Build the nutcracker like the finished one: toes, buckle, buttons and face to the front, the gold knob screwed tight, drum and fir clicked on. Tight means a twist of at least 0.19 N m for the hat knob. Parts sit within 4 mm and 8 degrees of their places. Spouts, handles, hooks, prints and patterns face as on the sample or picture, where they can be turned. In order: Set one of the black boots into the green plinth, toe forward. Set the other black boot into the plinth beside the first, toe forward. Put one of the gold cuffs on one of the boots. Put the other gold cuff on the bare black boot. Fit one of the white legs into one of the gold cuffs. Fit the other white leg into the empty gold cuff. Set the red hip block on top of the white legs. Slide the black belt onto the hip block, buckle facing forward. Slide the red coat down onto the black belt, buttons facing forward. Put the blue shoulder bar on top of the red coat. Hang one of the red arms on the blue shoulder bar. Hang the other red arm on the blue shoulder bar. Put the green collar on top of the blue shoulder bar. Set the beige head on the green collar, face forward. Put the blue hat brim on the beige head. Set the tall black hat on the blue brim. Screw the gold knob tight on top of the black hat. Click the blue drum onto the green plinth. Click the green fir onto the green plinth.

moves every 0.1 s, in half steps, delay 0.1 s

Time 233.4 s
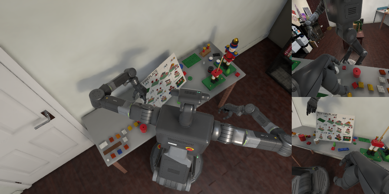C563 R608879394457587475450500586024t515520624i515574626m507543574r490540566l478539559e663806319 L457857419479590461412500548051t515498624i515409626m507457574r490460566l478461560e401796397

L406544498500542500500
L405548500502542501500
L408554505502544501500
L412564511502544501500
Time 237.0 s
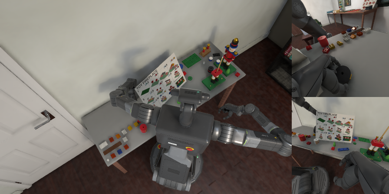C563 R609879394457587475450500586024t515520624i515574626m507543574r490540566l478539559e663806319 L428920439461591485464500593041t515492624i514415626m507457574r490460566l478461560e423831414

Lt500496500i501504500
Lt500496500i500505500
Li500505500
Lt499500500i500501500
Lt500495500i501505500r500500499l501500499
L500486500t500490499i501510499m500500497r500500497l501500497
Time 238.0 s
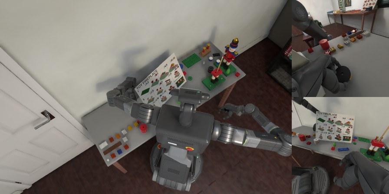C563 R608879394457587475450500586024t515520624i515574626m507543574r490540566l478539559e663806319 L427911438461591485463500593035t515488624i515420626m507457571r490460563l479461557e419827412

L488386460501490498500m500500497r500500497
L491386451500488500500m500500497r500499497l500500498
L497388446498484499500
L516394446497480501500m500500497r500499497l500499498
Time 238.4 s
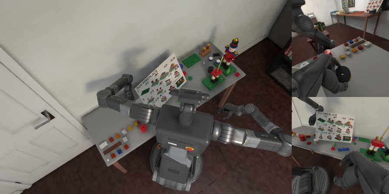C563 R608879394457587475450500586024t515520624i515574626m507543574r490540566l478539559e663806319 L425889429462591483458499591035t515488624i515420625m507457567r490460559l479461554e407812404

L537396453497474503500
L563406464494470504500
L582418477494466506500m500499498r500499499l500499499
L599430489491464508500
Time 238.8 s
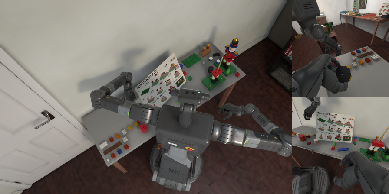C563 R608879394457587475450500586024t515520624i515574626m507543574r490540566l478539559e663806319 L434869420464590475443500582035t515488624i515420625m507457564r490459557l479460552e401798397

L608438500493462508500
L612446506492462506500t502485498m500499499r499499499l500499499
L613452510494460504500
L616458513495460503500e525528540
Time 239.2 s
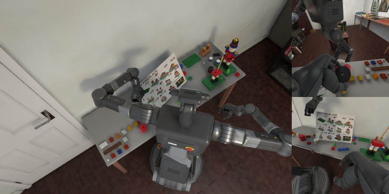C563 R608879394457587475450500586024t515520624i515574626m507543574r490540566l478539559e663806319 L454858419467587462424500566035t515488624i515420625m507455563r490458556l478459551e403801401

L617464516495458503500
L618474518496458501500
L618488520497456501500
L618502525500456500500
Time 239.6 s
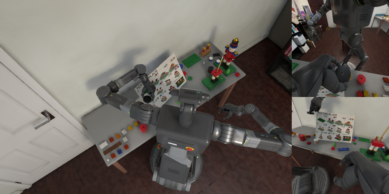C563 R608879394457587475450500586024t515520624i515574626m507543574r490540566l478539559e663806319 L477851422477585452410500543035t516488624i515420625m507455562r490458556l478458551e408807409

L615516530500456500500
L608532536503458499500
L604544543507460498500
L595556550511464497500
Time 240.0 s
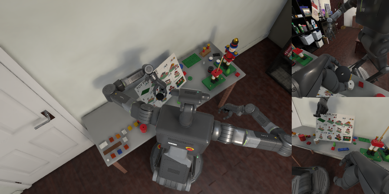C563 R609879394457587475450500586024t515520624i515574626m507543574r490540566l478539559e663806319 L500855428491585448401500516035t516487624i515420625m507455562r490458556l478458551e416815416

L584562557513470498500
L569564559515476499500e544534525
L551558555515482501500e537524521
L532544542513488500500t500486499r500499500
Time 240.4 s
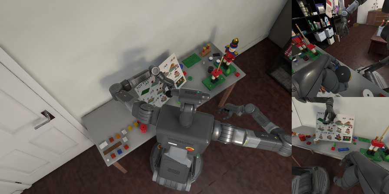C563 R609879394457587475450500586024t515520624i515574626m507543574r490540566l478539559e663806319 L516866439501589454400500497035t516487624i515420625m507455562r490458556l478458551e425823422

L513522523
L502506507
hold
L498500499
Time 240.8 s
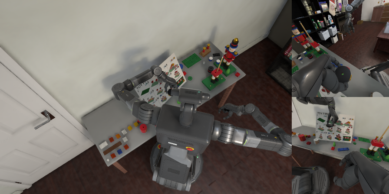C563 R609879394457587475450500586024t515520624i515574626m507543574r490540566l478539559e663806319 L520870443503590458400500493035t515488625i515420625m507455562r490457556l478458551e428826424

hold
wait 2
L496500499
hold
hold
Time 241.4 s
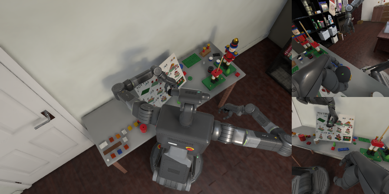C563 R609879394457587475450500586024t515520624i515574626m507543574r490540566l478539559e663806319 L519871443503591458400500493035t515488625i515420625m507455562r490457556l478458551e428826423

hold
B500499501
B502494505
B506485514
B511474524
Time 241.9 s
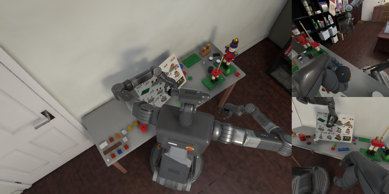C563 R609878395457587475449500586024t515520624i515574626m507543574r490540566l478539559e664806320 L519871443503591458400500493035t515488625i515420625m507455562r490457556l478458551e429826423

B515464534
B519455542
B522447549
B524443553
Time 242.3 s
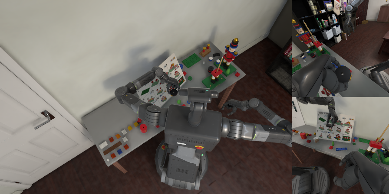C563 R619878403459587471442500581024t515520624i515574626m507543574r490540566l478539559e681806333 L525871443507591458401500484035t515488625i515420625m507455562r490457556l478458551e437826415

L499500504 B525440556
B527439558
B526440556
B525443554
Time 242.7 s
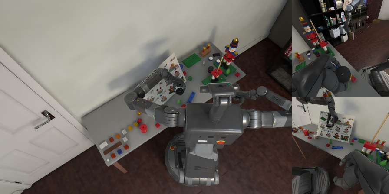C563 R636879420464587465430500571024t515520624i515574626m507543574r490540566l478539559e707806361 L537871445513591460405500469035t515488625i515420625m507455562r490457556l478458551e453826403

B522448549
B518456541
B514465533
B510475524
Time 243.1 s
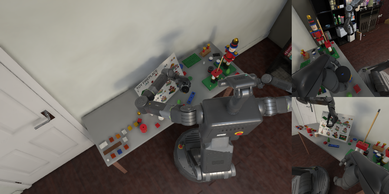C563 R648879438469586460421500561024t515520624i515574626m507543574r490540566l478539559e727806389 L547871449518591462410500456035t515488625i515420625m507455562r490457556l478458551e470826395

B506486514
hold
hold
hold
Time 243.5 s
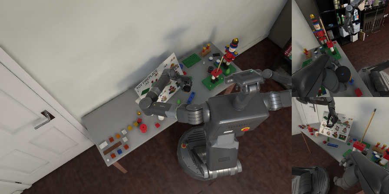C563 R651879444471586459418500557024t515520624i515574626m507543574r490540566l478539559e732806399 L549871450520591463413500451035t515488625i515420625m507455562r490457556l478458551e475825392

hold
hold
hold
hold
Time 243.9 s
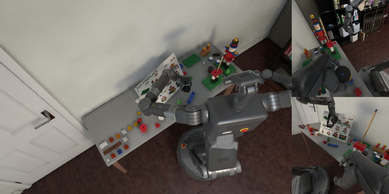C563 R651879443471587459418500557024t515520624i515574626m507543574r490540566l478539559e732806398 L549871449521591463413500452035t515488625i515420625m507455562r490457556l478458551e475826393

hold
hold
L523478520500490500500
L549458542500478500500
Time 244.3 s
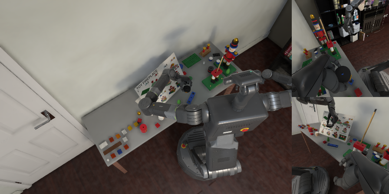C563 R651879443471587459418500557024t515520624i515574626m507543574r490540566l478539559e732806398 L549871449521591463412500452035t515488625i515420625m507455562r490457556l478458551e475826393

L572440557500470500500
L575438561500468500500
L578434564500468500500
L576434563500468500500
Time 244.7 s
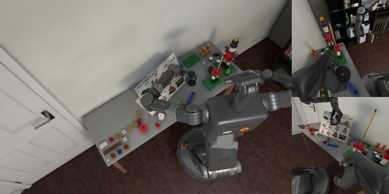C563 R651879443471587459418500557024t515520624i515574626m507543574r490540566l478539559e732806398 L561861459526591467422500437035t515488625i515420625m507455562r490457556l478458551e480825402

L577434561501466498500
L577434561501466498500
L577436561500466500500
L575436561500468500500e558468568
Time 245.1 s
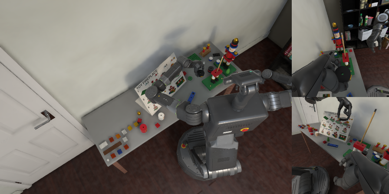C563 R651879443471587459418500557024t515520624i515574626m507543574r490540566l478539559e732806398 L576849472533590473438500422035t515488625i515420625m507455562r490457556l478458551e488823415

L575436561500468500500
L573436560501466498500
L573438558501466498500
L568440554501470498500
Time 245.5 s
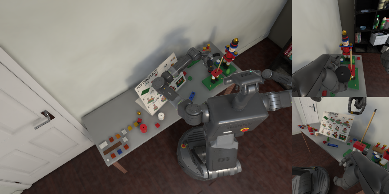C563 R651879443471587459418500557024t515520624i515574626m507543574r490540566l478539559e732806398 L591837485538590481456499410035t515488625i515420625m507455562r490457556l478458551e501816428

L557448544502476501500
L542460533502482501500
L522478518500488500500
hold
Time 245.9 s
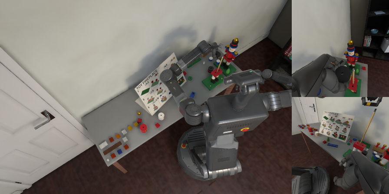C563 R651879443471587459418500557024t515520624i515574626m507543574r490540566l478539559e732806398 L604827495541590488472500404035t515488625i515420625m507455562r490457556l478458551e513810436

hold
hold
hold
hold
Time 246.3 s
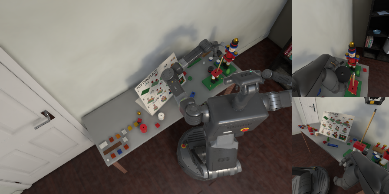C563 R651879443471587459418500557024t515520624i515574626m507543574r490540566l478539559e732806398 L604826496542590488474499403035t515488625i515420625m507455562r490457556l478458551e515809437

hold
L499496496
L497496495
hold
hold
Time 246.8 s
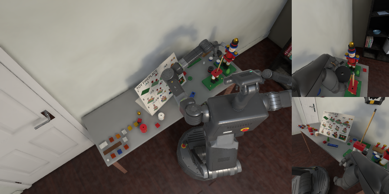C563 R651879443471587459418500557024t515520624i515574626m507543574r490540566l478539559e732806398 L605826496542590488474499403035t515488625i515420625m507455562r490457556l478458551e515809437

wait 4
L518496491503500505500
L537496485503498509500
L551498481503498511500
L546500484503498511500
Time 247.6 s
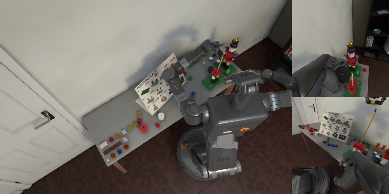C563 R651879443471587459418500557024t515520624i515574626m507543574r490540566l478539559e732806398 L608826495539591489475500403035t515488625i515420625m507455562r490457556l478458551e517808438

L534504488501498509500
L520506490502500507500
L508508494
L501508496e504498501
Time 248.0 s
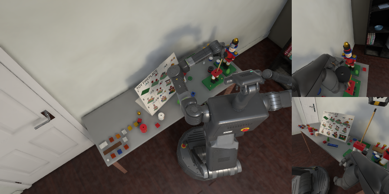C563 R651879443471587459418500557024t515520624i515574626m507543574r490540566l478539559e732806398 L615827492533594491476499403035t515488625i515420625m507455562r490457556l478458551e524806441

L499510497e500500500
L497510497
L499510497
L499508497
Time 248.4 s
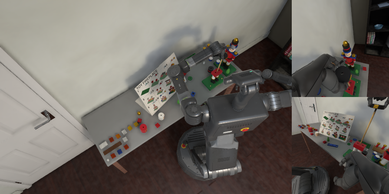C563 R651879443471587459418500557024t515520624i515574626m507543574r490540566l478539559e732806399 L616829492532594491475499403035t515488625i515420625m507455562r490457556l478458551e524806441

hold
hold
hold
L499504497
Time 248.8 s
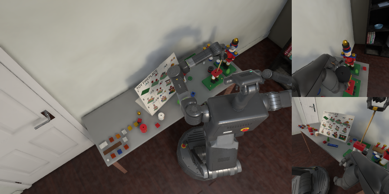C563 R651879443471587459418500557024t515520624i515574626m507543574r490540566l478539559e732806398 L616831492532594491475499403035t515488625i515420625m507455562r490457556l478458551e524807440

L501508498
L501512496
L501512498
L499508497
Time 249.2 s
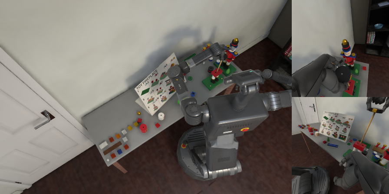C563 R651879443471587459418500557024t515520624i515574626m507543574r490540566l478539559e732806398 L616832492533594491475499403035t515488625i515420625m507455562r490457556l478458551e524808440

hold
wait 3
Lt502485498i501513499
hold
hold
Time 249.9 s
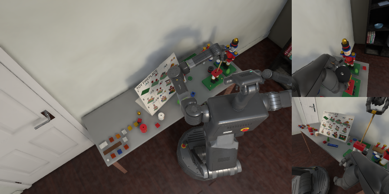C563 R651879443471587459418500557024t515520624i515574626m507543574r490540566l478539559e732806398 L616833492533594491475499403035t515488625i515420625m507455562r490457556l478458551e524809440

L494502498498498493500
L490510499497498484500
L490520499496500482500
L490528499496500486500t500487498i501515498
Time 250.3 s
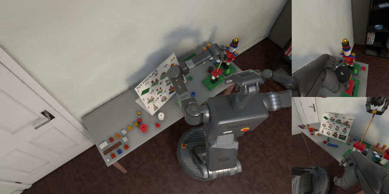C563 R651879443471587459418500557024t515520624i515574626m507543574r490540566l478539559e732806398 L616834492537592490476499403035t516487624i515419626m507455562r490457556l478458551e523811439

L496546499
L498566499499500496500
L499578497
L497582497e499538485
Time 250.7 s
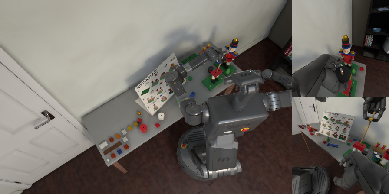C563 R651879443471587459418500557024t515520624i515574626m507543574r490540566l478539559e732806398 L615843492543590488476499403035t516487624i515420625m507455562r490457556l478458551e520818437

L497582497
L498582499
L499580497
L499578497
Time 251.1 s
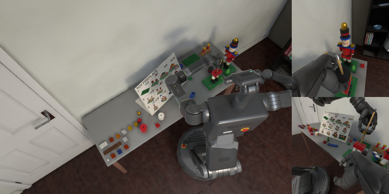C563 R651879443471587459418500557024t515520624i515574626m507543574r490540566l478539559e732806399 L615859492543589488476499403035t516487624i515420625m507455562r490457556l478458551e520826433

L499580497
L499576497
L498552499e507518492
L498526499t500490499i501510499
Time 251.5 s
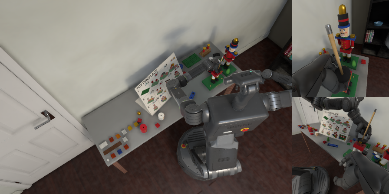C563 R651879443471587459418500557024t515520624i515574626m507543574r490540566l478539559e732806399 L615873492543589488475499403035t516488624i515420625m507455562r490457556l478458551e522834430

L498506499502500501500t500496500i500504500
Lt500501500i500499500
L499498497t500501500i500499500
Lt500502500i500498500
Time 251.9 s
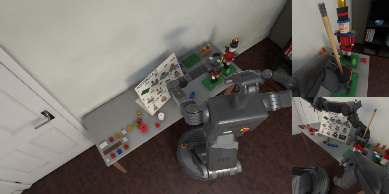C563 R651879443471587459418500557024t515520624i515574626m507543574r490540566l478539559e732806398 L615879492543590489475499403037t515489624i514419625m507455562r490457556l478458551e522834429

Lt500502500i500498500
Lt500505500i500494500m500501502r500501501l500501501
Lt500507500i500492500m500501506r500500503
Lr500501505l501502505
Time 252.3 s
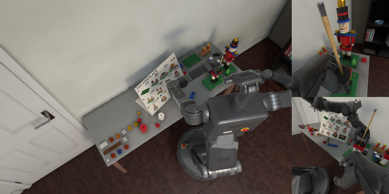C563 R651879443471587459418500557024t515520624i515574626m507543574r490540566l478539559e732806398 L615879492543590489476499403041t515491624i514416625m507455563r490457556l478458551e522834429

Lt500503500m500500506r500501503l501501504
Li501499500m500500506r500502506l501501506
hold
Lm500501504r500501504l500501504
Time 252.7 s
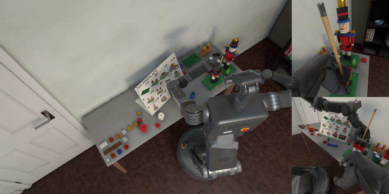C563 R651879443471587459418500557024t515520624i515574626m507543574r490540566l478539559e732806398 L615879492543590489476499403049t515497624i515410625m507456570r490459561l479460556e522834429

Lr500500502l500500502
Lr500500502
hold
L484488497499500497500
L460470495497500495500
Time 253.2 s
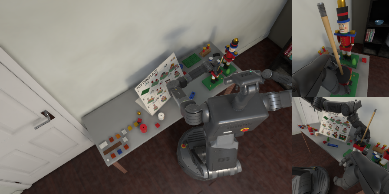C563 R651879443471587459418500557024t515520624i515574626m507543574r490540566l478539559e732806398 L615879492543590489476499403049t515497624i515410626m507457574r490459566l478461560e522834429

L428468489497498489500
L401482475496498480500
L386508462494496475500
L384522455494496473500e393508422
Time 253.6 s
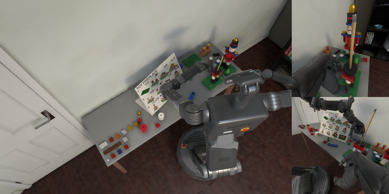C563 R651879443471587459418500557024t515520624i515574626m507543574r490540566l478539559e732806399 L601875489551585487477499403049t515497624i515409626m507457574r490459566l478461560e511834424

L391532449494498475500
L394538444494498475500
L398538439495498477500
L400540433496498482500
